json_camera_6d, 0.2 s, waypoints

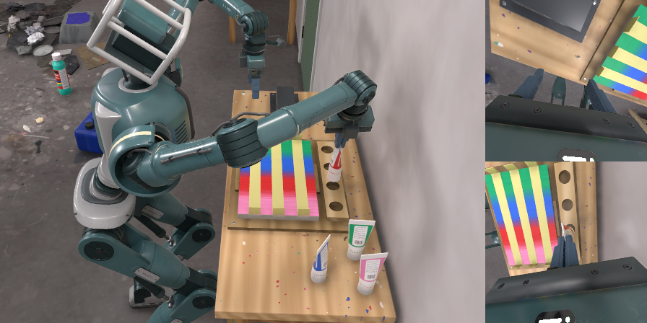R 247 -49 1258, -3 54 84, 100 -4 6, 1. L 34 -230 1527, 0 77 64, 12 64 -76, 80. Base. Camera 957, 1 -77 -64
{"right": {"position": [0.247, -0.049, 1.258], "rotation": [-0.071, -0.841, 0.536, 0.997, -0.044, 0.064], "gripper": 0.001}, "left": {"position": [0.034, -0.230, 1.527], "rotation": [0.993, -0.074, 0.092, 0.118, 0.638, -0.761], "gripper": 0.080}, "base": [0.000, 0.000, 0.000]}

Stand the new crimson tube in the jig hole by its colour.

{"right": {"position": [0.251, -0.039, 1.274], "rotation": [0.019, -0.842, 0.540, 1.000, 0.018, -0.007], "gripper": 0.000}, "left": {"position": [0.034, -0.230, 1.527], "rotation": [0.993, -0.067, 0.093, 0.114, 0.635, -0.764], "gripper": 0.080}, "base": [0.000, 0.000, 0.000]}
